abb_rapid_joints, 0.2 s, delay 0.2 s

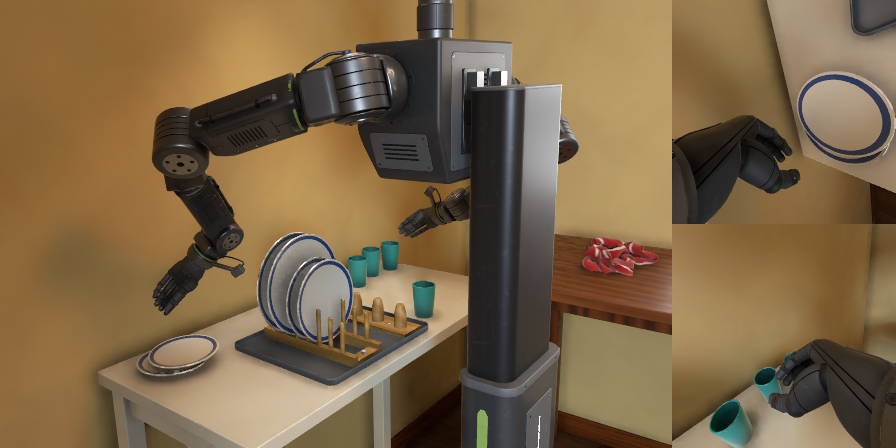R joints -35 61 -4 99 128 18 3, 421 -449 961, 67 46 -57, 57 -82 0, 18, tips 12 24 104, 18 55 105, 4 55 105, -11 55 102, -23 57 92. L joints 77 32 -126 86 33 -66 40, 531 278 927, 2 80 -60, -83 35 44, 18, tips 13 -24 104, 18 -55 105, 3 -55 105, -10 -55 102, -23 -57 92. Torso joints 909. Base. Camera -537 994 1386, 62 -75 -23, -77 -64 -3
T_ROB_R: MoveAbsJ [-35.1,61.1,-4.1,98.9,128.1,18.3,3.4], vmax, fine, tool0;
T_ROB_R: g_MoveTo 17.8;
T_ROB_R: Set_thumb [12.4,24.4,104.3];
T_ROB_R: Set_index [17.9,54.6,105.1];
T_ROB_R: Set_middle [3.7,55.0,105.3];
T_ROB_R: Set_ring [-10.5,55.3,102.1];
T_ROB_R: Set_little [-23.3,56.9,91.8];
T_ROB_L: MoveAbsJ [76.7,31.6,-126.4,86.0,32.6,-66.1,40.4], vmax, fine, tool0;
T_ROB_L: g_MoveTo 18.3;
T_ROB_L: Set_thumb [12.7,-23.7,104.5];
T_ROB_L: Set_index [17.5,-54.7,105.3];
T_ROB_L: Set_middle [3.4,-54.5,105.1];
T_ROB_L: Set_ring [-10.2,-55.0,102.3];
T_ROB_L: Set_little [-23.2,-56.6,91.7];
Set_torso [909.2];
Set_base [0.0,0.0,0.0];

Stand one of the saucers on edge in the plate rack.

T_ROB_R: MoveAbsJ [-35.2,61.1,-4.1,98.9,128.0,18.3,3.4], vmax, fine, tool0;
T_ROB_R: g_MoveTo 18.0;
T_ROB_R: Set_thumb [12.3,24.4,104.3];
T_ROB_R: Set_middle [3.2,54.1,104.7];
T_ROB_R: Set_little [-23.2,56.9,91.8];
T_ROB_L: MoveAbsJ [75.9,18.1,-124.1,73.0,64.1,-63.9,-6.2], vmax, fine, tool0;
T_ROB_L: g_MoveTo 18.6;
T_ROB_L: Set_thumb [12.8,-22.9,104.1];
T_ROB_L: Set_index [17.5,-55.1,105.4];
T_ROB_L: Set_middle [3.3,-54.3,104.9];
T_ROB_L: Set_ring [-10.1,-54.4,101.4];
T_ROB_L: Set_little [-23.1,-56.3,91.7];
Set_base [-0.2,0.2,0.0];
